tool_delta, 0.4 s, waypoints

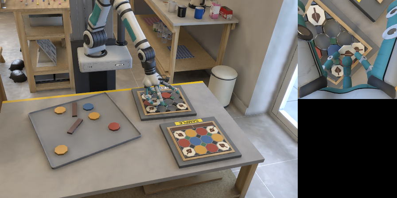R 96 892 1266, 27 94 -21, -96 27 -1, 97, tips 0 -119 127, 111 -36 130, 17 26 149, 12 -17 93, -30 -9 149. Base. Camera 969, 4 58 82, 100 -6 0

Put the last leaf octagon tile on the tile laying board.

R415418506502498493485t500500500i500500500m488489493r500500500l515509493 B500500500
